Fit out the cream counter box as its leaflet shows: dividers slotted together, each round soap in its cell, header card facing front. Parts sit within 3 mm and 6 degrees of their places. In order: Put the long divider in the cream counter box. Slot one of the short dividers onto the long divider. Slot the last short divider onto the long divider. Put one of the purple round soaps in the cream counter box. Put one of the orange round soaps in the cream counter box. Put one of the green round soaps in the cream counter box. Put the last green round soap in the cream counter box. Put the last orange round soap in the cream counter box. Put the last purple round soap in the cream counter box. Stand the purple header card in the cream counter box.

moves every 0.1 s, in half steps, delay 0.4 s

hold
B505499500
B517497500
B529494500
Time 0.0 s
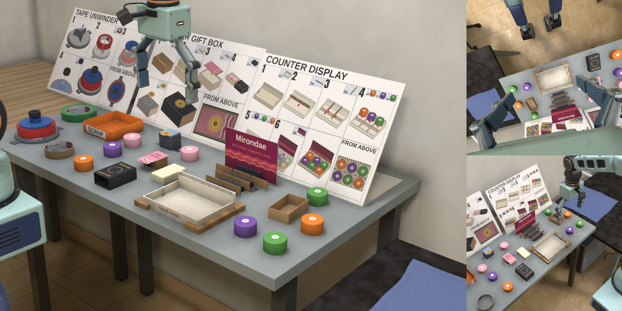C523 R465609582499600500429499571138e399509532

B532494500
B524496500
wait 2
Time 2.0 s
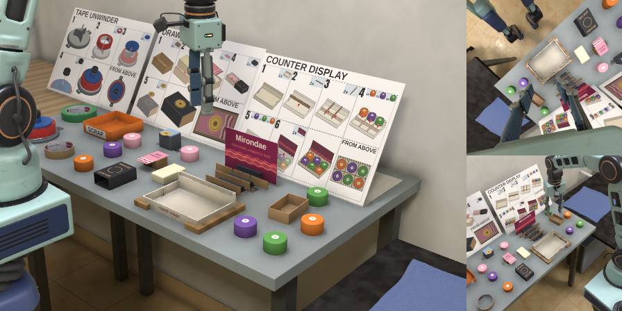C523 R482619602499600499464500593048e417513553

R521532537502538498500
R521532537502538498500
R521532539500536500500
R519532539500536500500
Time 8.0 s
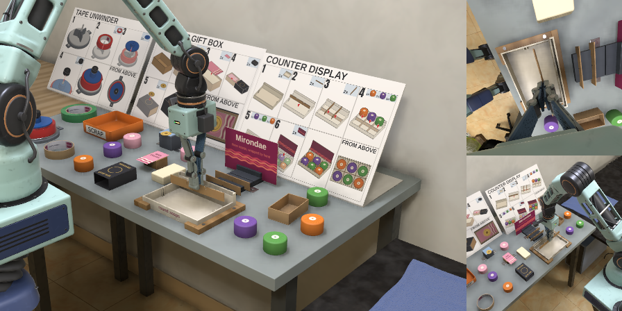C523 R478668605503600496567501574001e424531582

R496514498
R498512502
R496506504500500502500
R498502502502500502500
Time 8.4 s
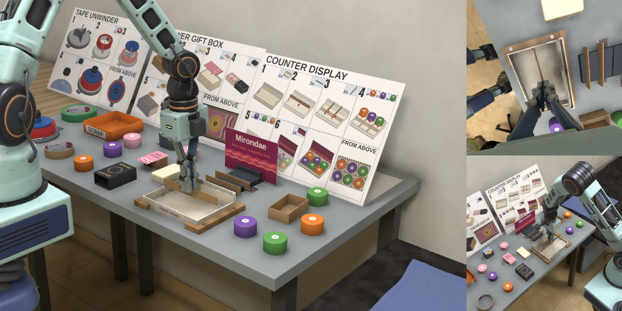C523 R473670603504600497567500574001e423530581

R500504500504500504500
R500504500504500504500
R500506500504500504500
R502508500
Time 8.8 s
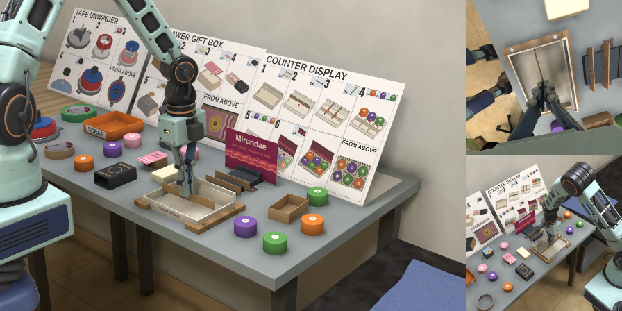C523 R472672603503600497567500574001e423531582

R502512498
R502518498
R500520500
R500514500
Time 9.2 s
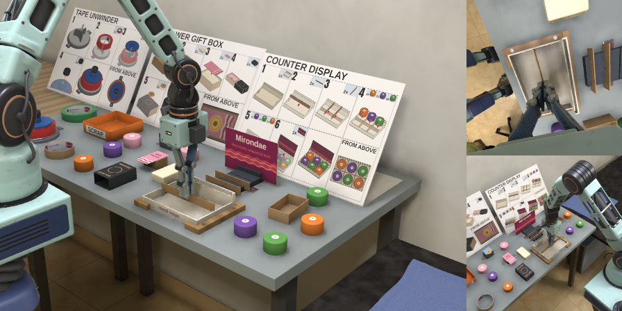C523 R472673603500600500567500574001e427531580

R500508500
hold
hold
R500506500500500500510
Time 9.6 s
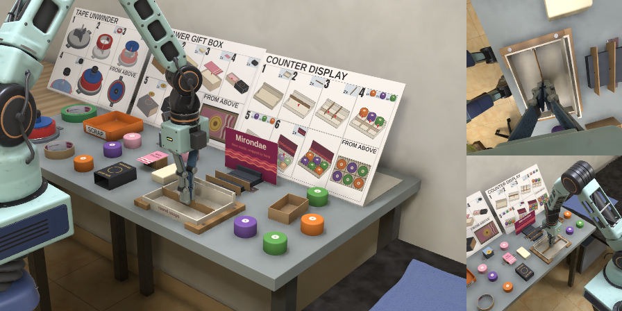C523 R473676603500600500567500574001e429533581

R500506500500500500508
hold
hold
hold
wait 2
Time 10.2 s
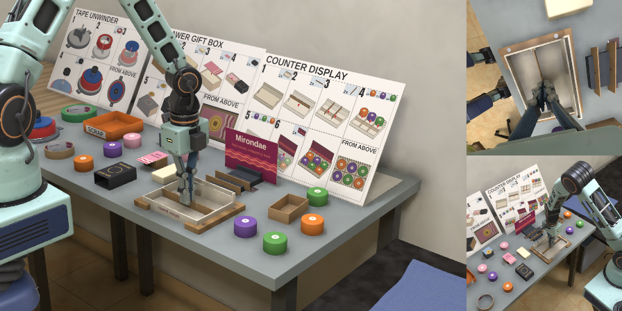C523 R473677603500600500567500574001e429533581

hold
R502488500
R500470498
R506450504
R519436517
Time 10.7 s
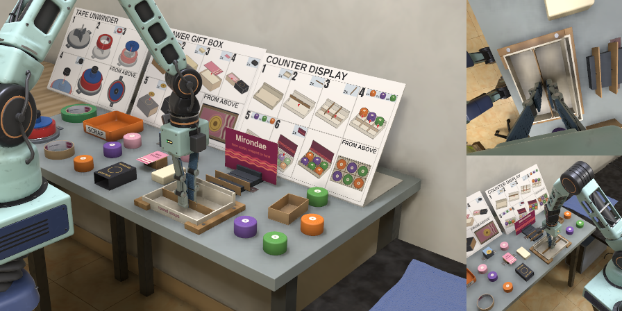C523 R473677603500600500567500574014e429534582

R543442534
R564468552
R576494563
R581502569
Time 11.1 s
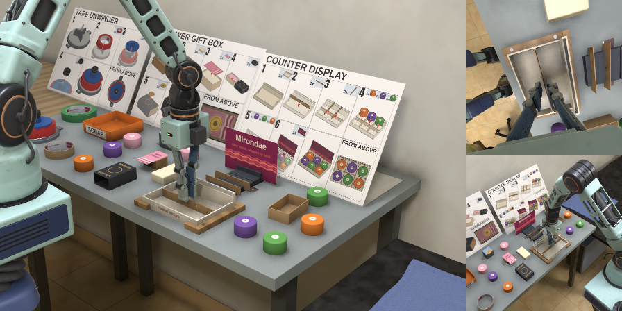C523 R473671603500600500567500574014e427530579

R566510555500502500500
R543522536
R521524519
R508512508
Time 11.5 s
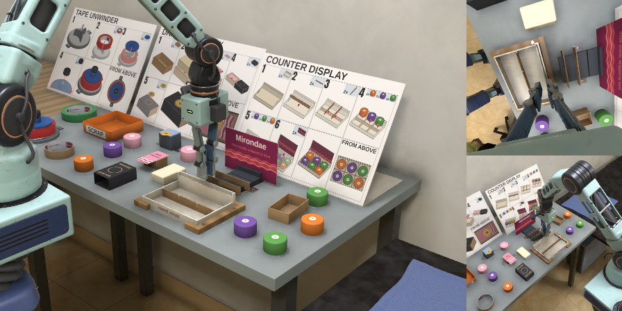C523 R486663613500600500567500574014e429534582

hold
hold
hold
R500514502
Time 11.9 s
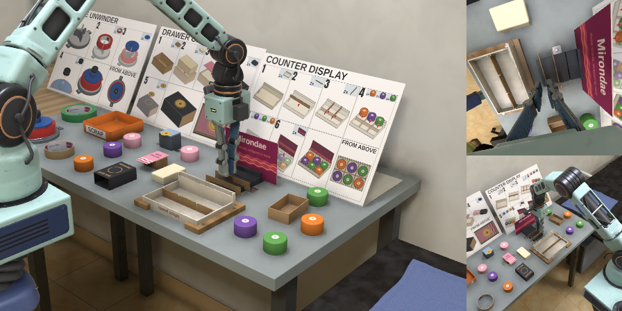C523 R496667622499600499568501574014e436543588

R500528502500498500500
R500536502
R500534500
R500524500
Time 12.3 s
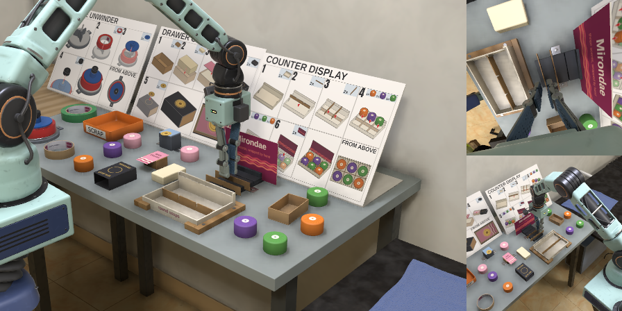C523 R496667622499600500568500574014e436543587

R500514500
hold
hold
R498500500500500500486
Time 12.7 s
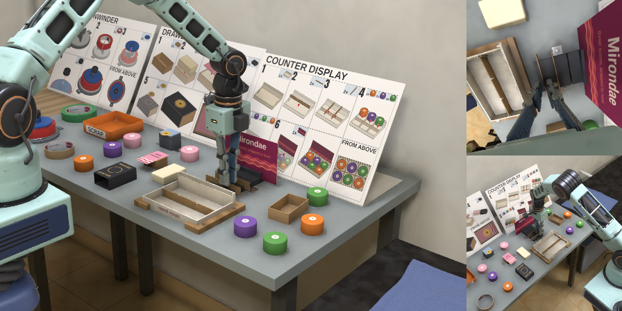C523 R496674622499600500567501574014e438547589

hold
hold
hold
R500500500
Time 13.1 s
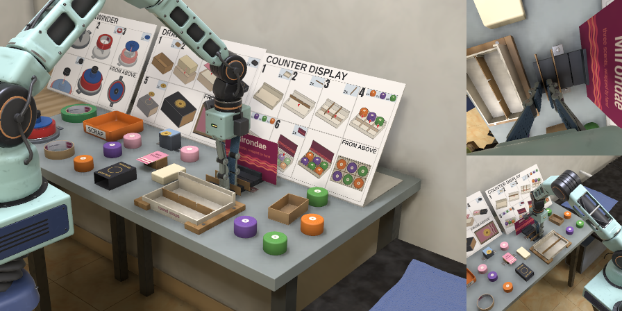C523 R496676622499600500567500574014e438548590

hold
hold
hold
R500480500
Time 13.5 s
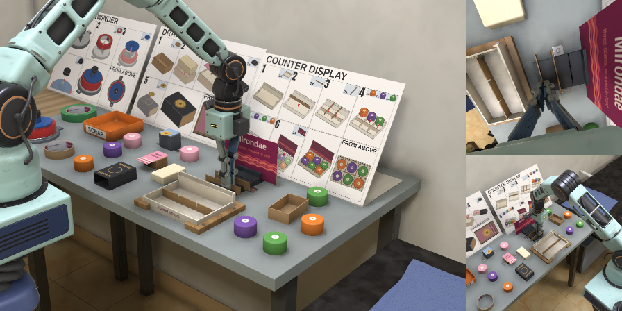C523 R496676622500600500567500574001e438548590

R500458498
R494446498500492500500
R490446496500482500500
R486460493498472500500
R482476491498466500500
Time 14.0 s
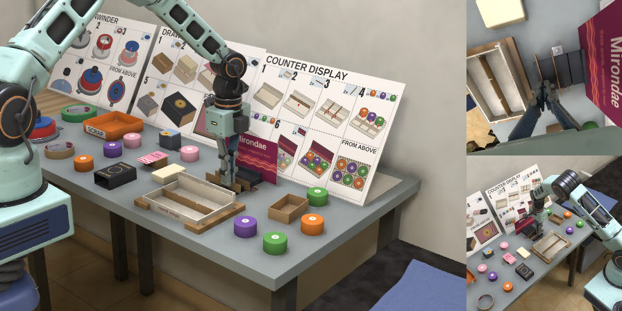C523 R496673622499600500567500574001e438547589

R480488493500464500500
R480492491500462502500
R480496491500462502500
R480500491500462500500
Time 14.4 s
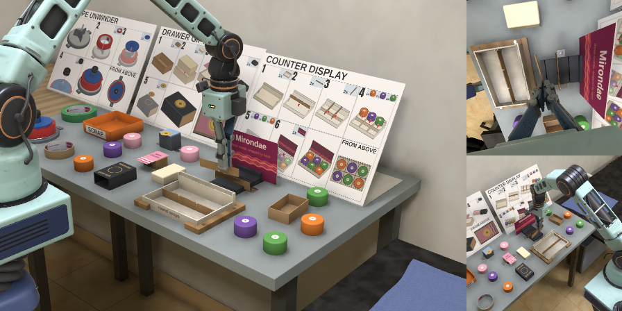C523 R494663621500600500555500584001e434540585

R478500493500462500500
R480500491500462500500
R480500491498464500500
R480500491500462500500
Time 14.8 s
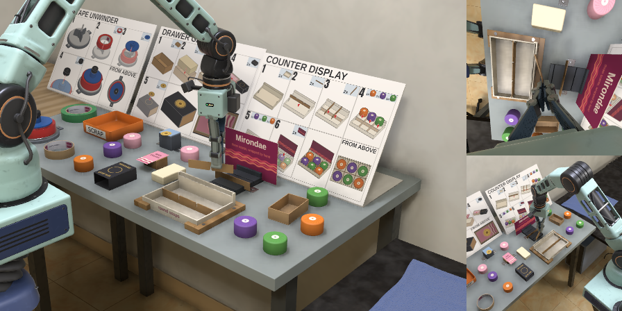C523 R489662619499600500529500596001e433536582

R478500493500462502500
R480500491500462502500
R480500493500462500500
R480500491500464500500
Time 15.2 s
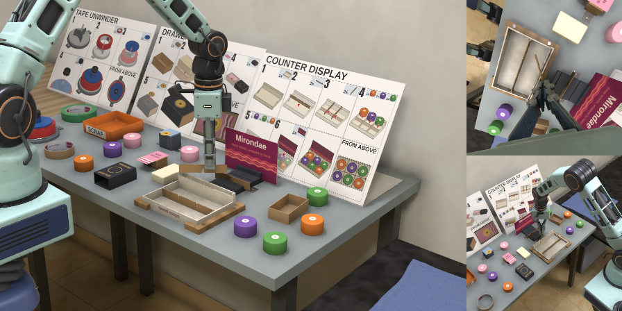C523 R485662617500600500501500600001e433533579

R478502491498464500500
R480500491500462500500
R480500491500462500500
R480500491500464502500
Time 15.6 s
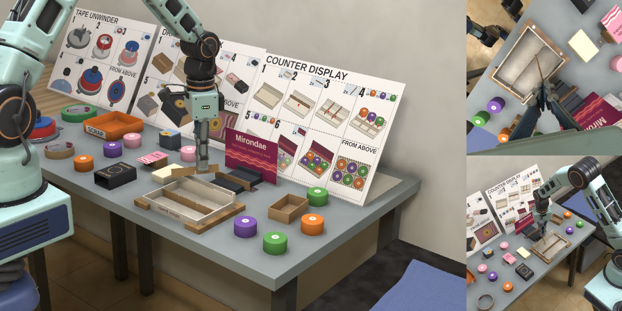C523 R480662616500600500472500596001e432530575

R480504493500462500500
R480506493500464500500
R484510493500472500500
R488514494500480500500
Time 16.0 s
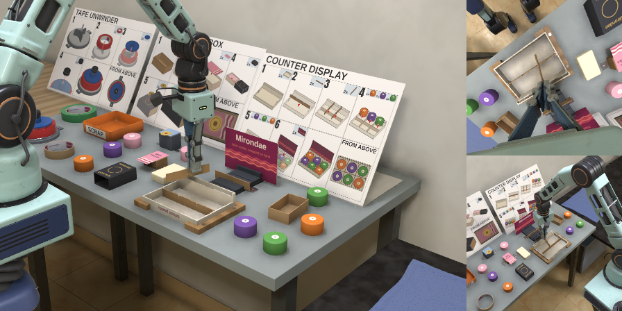C523 R476662614500600500446500584001e432528573

R494510496500490500500
R498504500
hold
hold
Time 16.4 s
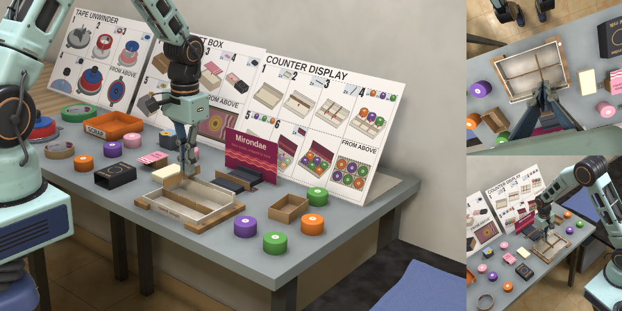C523 R472663613500600500428500569001e432527570

R492508492
R487516485
R488524490
R498526498
R502520502
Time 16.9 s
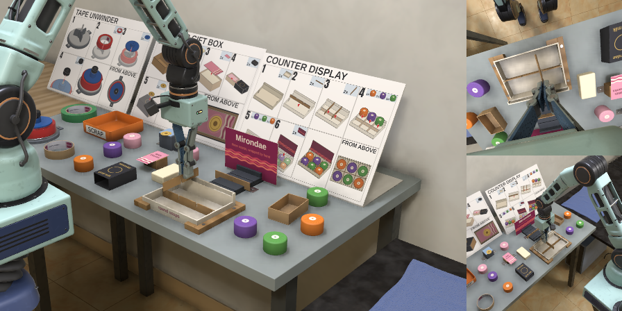C523 R472665612500600500426500567001e433527571

R504510504
R502512502
R502516500
R500516500
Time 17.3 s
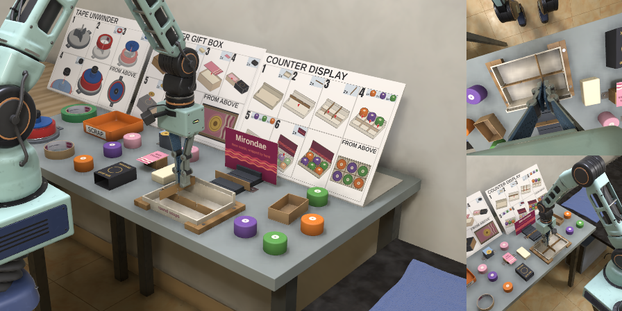C523 R470670610500600500426500567001e434528572

R498514498
R498518498
R500522500
R500516500
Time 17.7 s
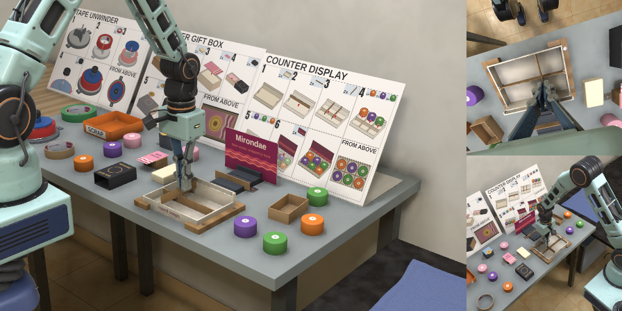C523 R470672611500600500426500567001e435530573

R500508500
hold
hold
R500504500500500500510
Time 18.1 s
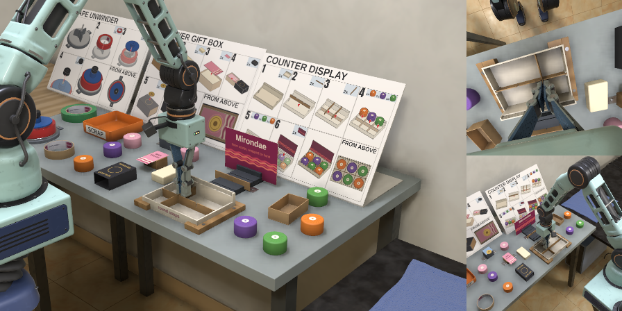C523 R470676611500600500426500567001e437532575

R500504500500500500508
hold
hold
R500488500
R500470500
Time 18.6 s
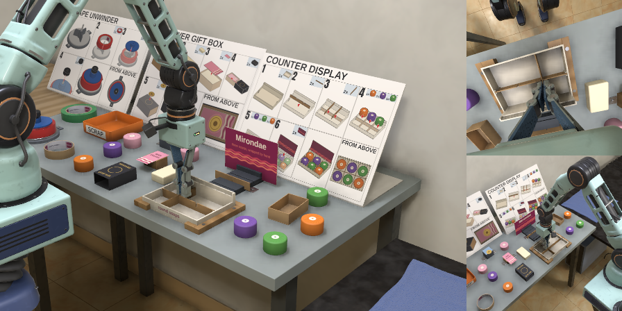C523 R470677611500600500426500567004e437533575

R504454502500506500500
R512446504500514500500
R518454511500524500500
R523468515500534500500
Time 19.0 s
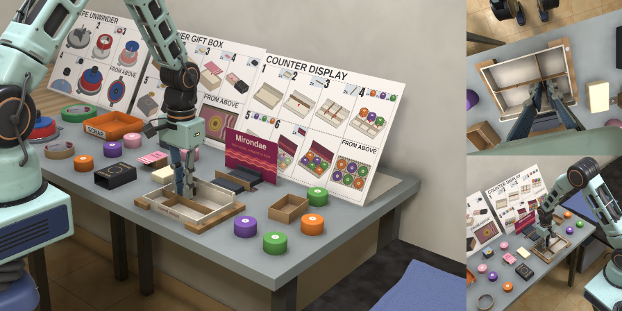C523 R470676611500600500426500567014e437533575

R525484515500538500500
R525492515500538500500
R525496515500538500500
R525498515500538500500
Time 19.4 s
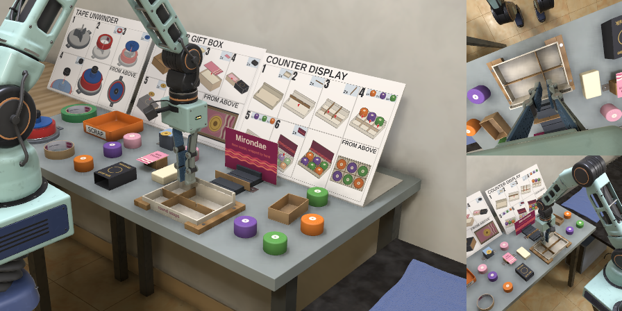C523 R472667611500600500431500572014e433528572

R525500515500536500500
R527500515500536500500
R525502515500538500500
R525500515500538500500
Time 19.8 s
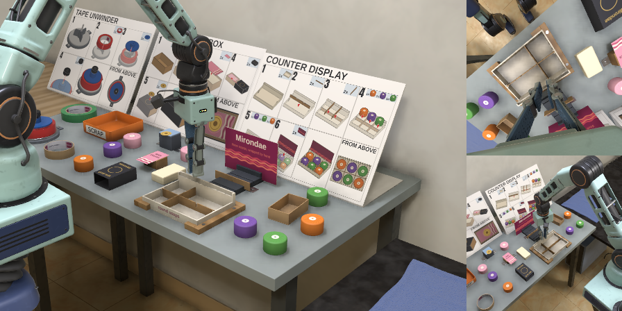C523 R478663615500600500457500590014e433530574

R525500515500538500500
R527500515500538498500
R525500515500536498500
R525500515502536500500
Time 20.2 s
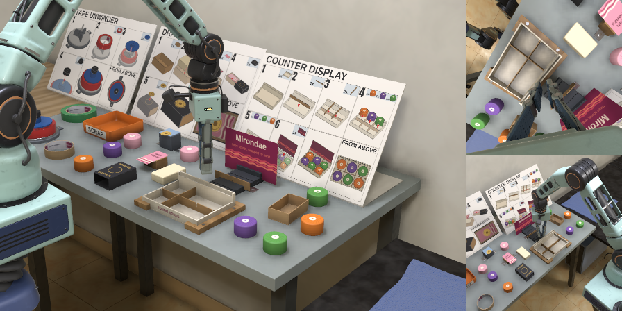C523 R484663618499600500484500599014e434533578

R525500515500538500500
R527500515500538500500
R525500515500538498500
R527502515502538498500
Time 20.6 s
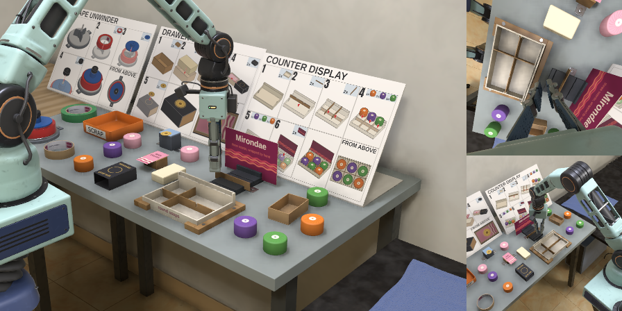C523 R489663621500600500512501599014e434537582

R525504515500538500500
R525508515500536500500
R522514513500532500500
R516520511502522498500
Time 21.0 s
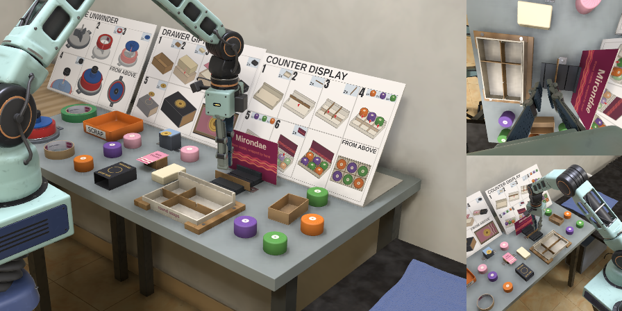C523 R495663625500600500540501592014e436541585

R510518504502512498500
R502508500500506500500
R500500500
hold
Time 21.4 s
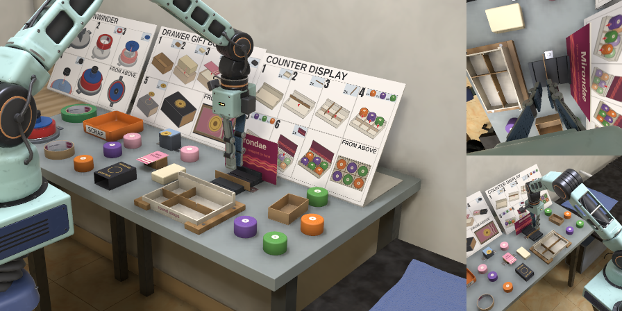C523 R500665628499600499563501578014e438547589

hold
R502512502
R504526502
R502536500
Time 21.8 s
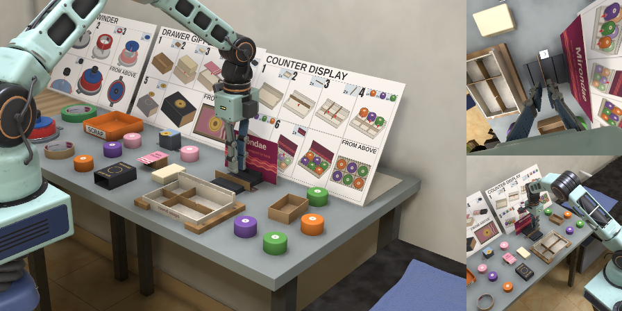C523 R501667628500600500568500574014e439549590

R500536500
R500524500
R500514500
hold
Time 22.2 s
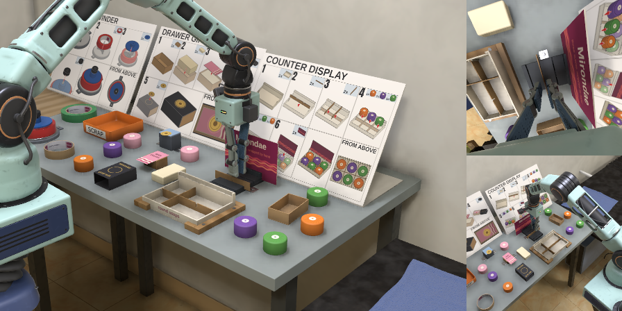C523 R502671628500600500568501574014e440550591

hold
R500500500500500500486
hold
hold
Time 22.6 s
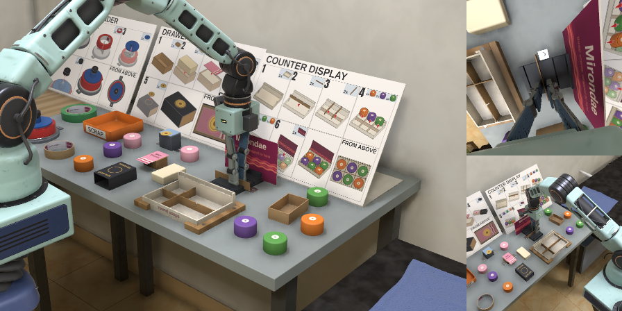C523 R502676628500600500568501574014e441553592

hold
hold
hold
hold
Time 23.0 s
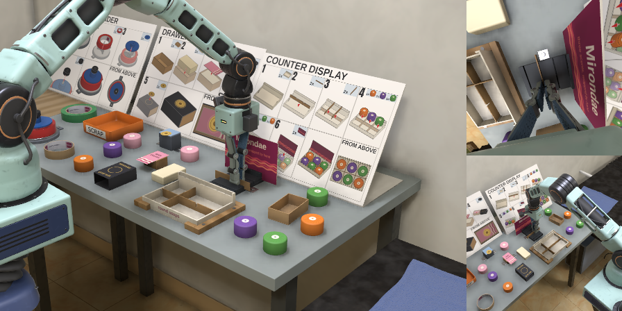C523 R502676628500600500568501574001e441554592

hold
R500478500
R500458498500498500500
R496444494500492500500
R492446490498482502500
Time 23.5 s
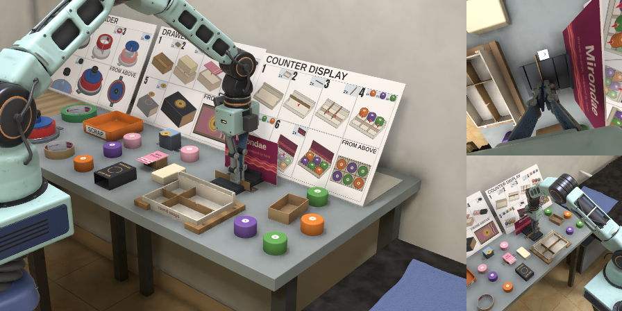C523 R502676628500600500568500574001e441554592

R489458486498472502500
R485476479500466500500
R483488477500464500500
R485494477500462500500
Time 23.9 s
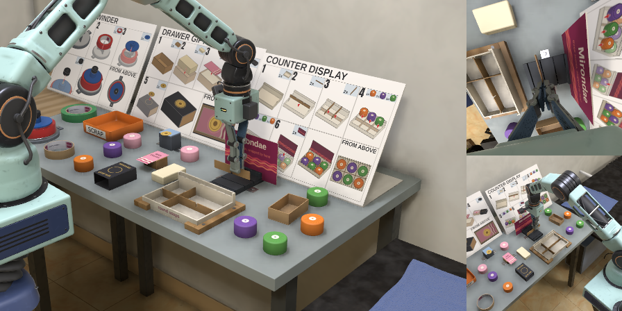C523 R501667628500600500564500577001e439549590

R485498479498462502500
R485500479498462502500
R483502479500462500500
R485500477500462500500
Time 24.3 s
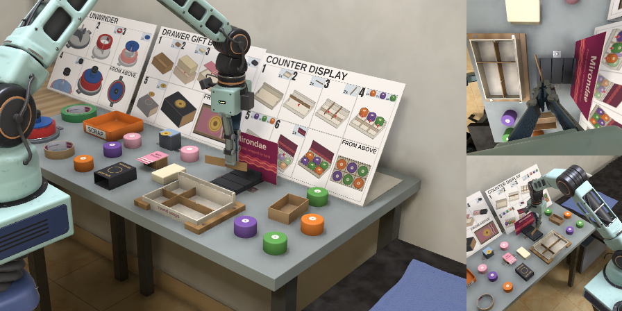C523 R498662623500600500542500591001e437542585

R485500477500462500500
R485500477500462502500
R483500479500462502500
R483500479500462500500
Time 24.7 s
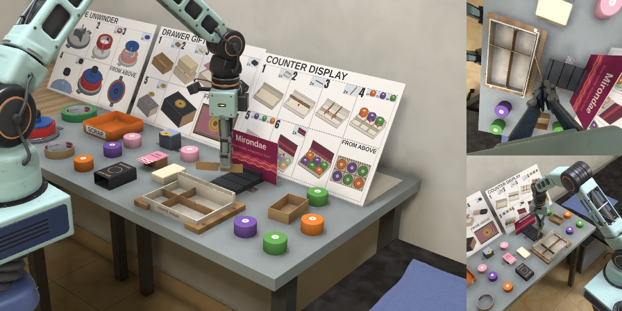C523 R494662619500600500515500599001e437538581

R485500477500462500500
R485500477500462500500
R485502477498462500500
R483500479498462502500
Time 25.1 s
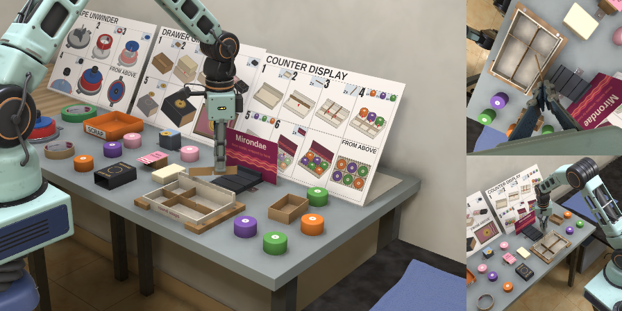C523 R491662614499600500486500599001e437534577

R485500479500464502500
R485500477500462500500
R485502477500462500500
R483506479500464500500
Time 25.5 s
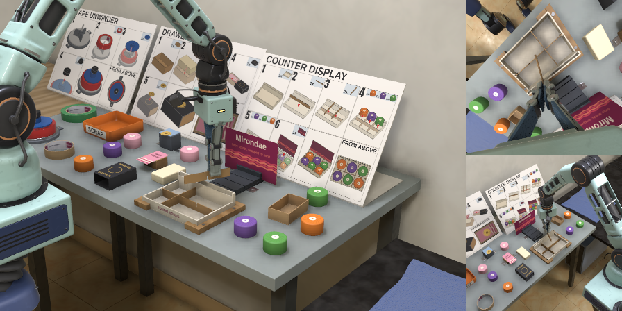C523 R487662609500600499458500591001e437531572

R489510484500472500500
R490514490500482500500
R494512494
hold
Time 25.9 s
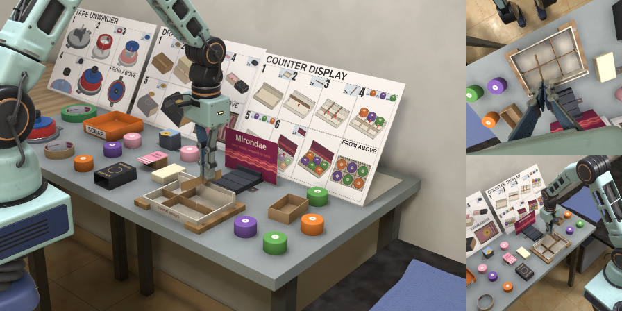C523 R484662605500600500434500576001e437528568

R500500500500500500500
hold
R500500500
R494506492
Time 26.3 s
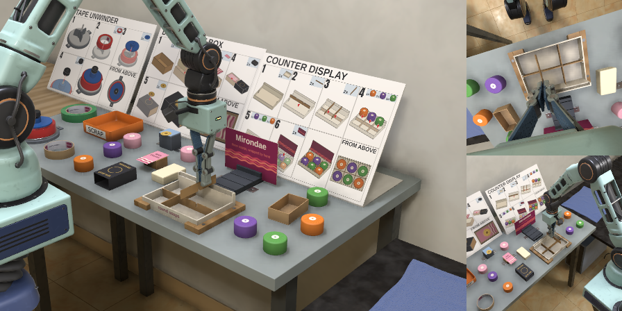C523 R482665603500600500426500568001e438527566

R489516486
R490524488
R496526496500498500500
R502520502
R504512504
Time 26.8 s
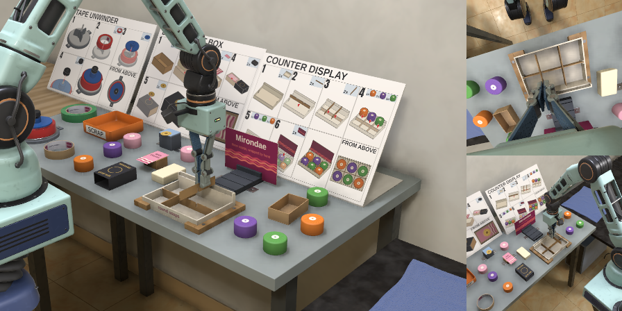C523 R481666601500600500426500568001e438527566

R504512504
R502514502
R500516500
R498516498
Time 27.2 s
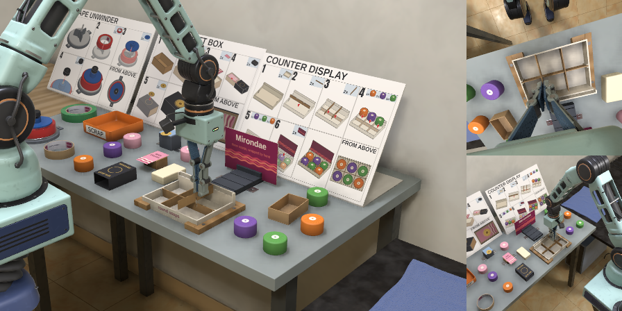C523 R481670601500600500426500567001e440529567

R498518498
R500520498
R500516500
R500510500
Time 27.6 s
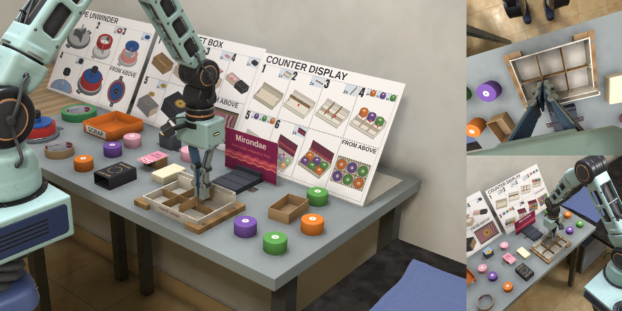C523 R481673601500600500426500567001e441531569

hold
hold
R500506500500500500510
R500506500500500500508
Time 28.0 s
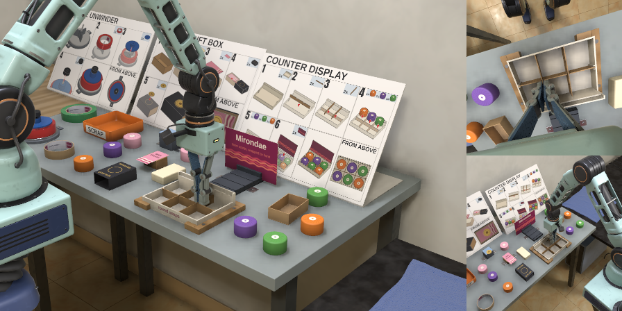C523 R481677601500600500426500567001e443533570

hold
hold
R500486500
R500466500
R496444506e466468487
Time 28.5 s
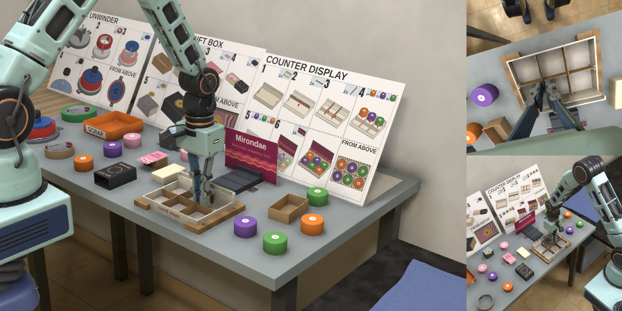C523 R481677601500600499426500567013e443534570

R487428516
R469436537500500500540
R450464562500500500540
R433488582500500500540
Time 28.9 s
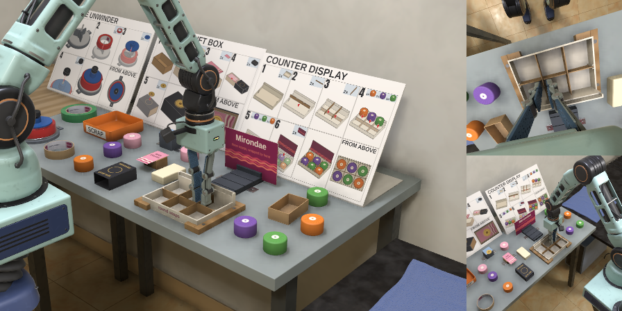C523 R481674601500600500426500567014e442532569

R429500587498500502540
R427500587
R429500587
R429500587502500500500
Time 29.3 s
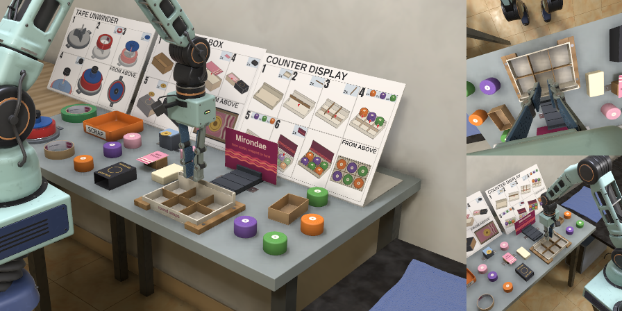C523 R474662609500600500426500567024e432526568

R427500589
R429502585
R429500587502500500500
R429500587
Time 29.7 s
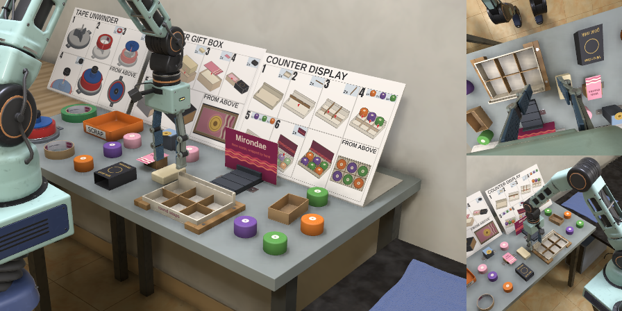C523 R459662627500600499426500567064e425528578

R427500587
R429500585
R429500587
R431502585
